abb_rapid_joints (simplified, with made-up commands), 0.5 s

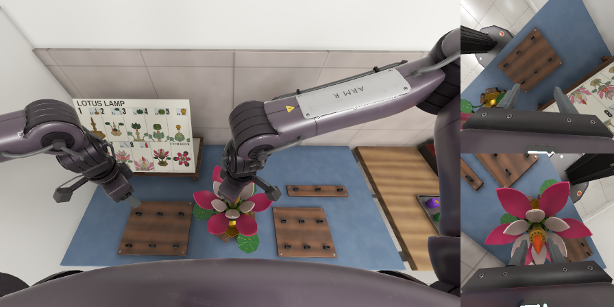R joints 105 20 -107 123 -68 1 135, 345 -9 243, 6 9 -99, -84 54 0, 40. L joints 123 74 -132 131 -77 0 -83, 346 299 231, 0 0 -100, 73 68 0, 70. Torso joints 831. Base. Head 0 54. Camera 129 2 740, 58 0 -81, 0 -100 0
T_ROB_R: MoveAbsJ [105.0,20.0,-106.8,123.0,-68.1,1.1,134.6], v10, fine, tool0;
T_ROB_R: g_MoveTo 40.3;
T_ROB_L: MoveAbsJ [123.4,73.8,-132.3,130.7,-76.6,0.0,-83.3], v10, fine, tool0;
T_ROB_L: g_MoveTo 70.1;
Set_torso [831.1];
Set_base [0.0,0.0,0.0];
Set_head [0.0,54.2];

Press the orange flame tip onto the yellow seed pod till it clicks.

T_ROB_R: MoveAbsJ [115.0,34.6,-109.2,132.3,-69.0,8.9,129.2], v200, fine, tool0;
T_ROB_L: MoveAbsJ [123.2,73.5,-132.3,130.6,-76.3,0.0,-83.2], v10, fine, tool0;
Set_head [0.1,54.2];
